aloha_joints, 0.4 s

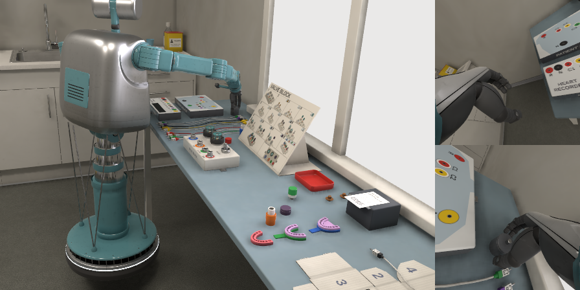R joints 87 31 -99 57 82 -35 12, 680 -228 34, 0 0 -100, 94 35 0, 58, tips 15 10 125, 24 83 126, 7 83 125. L joints 46 73 -36 133 53 -78 52, 451 310 165, 0 0 -100, -100 0 0, 54, tips 15 -12 124, 24 -81 125, 6 -81 125. Torso joints 281. Base. Camera -1171 -1649 716, 72 60 -36, 65 -76 3
[0.810, 1.271, -0.633, 2.313, 0.923, -1.362, 0.914, 0.56, 0.015, -0.012, 0.124, 0.024, -0.081, 0.125, 0.006, -0.081, 0.125, 1.511, 0.543, -1.736, 1.001, 1.434, -0.609, 0.201, 0.60, 0.015, 0.010, 0.125, 0.024, 0.083, 0.126, 0.007, 0.083, 0.125, 0.281, 0.000, 0.000, 0.000]

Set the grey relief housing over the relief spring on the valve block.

[0.810, 1.271, -0.633, 2.313, 0.923, -1.362, 0.914, 0.56, 0.015, -0.012, 0.124, 0.024, -0.081, 0.125, 0.006, -0.081, 0.125, 1.512, 0.543, -1.736, 1.002, 1.433, -0.609, 0.202, 0.45, 0.015, 0.018, 0.125, 0.024, 0.075, 0.126, 0.007, 0.075, 0.125, 0.281, 0.000, 0.000, 0.000]
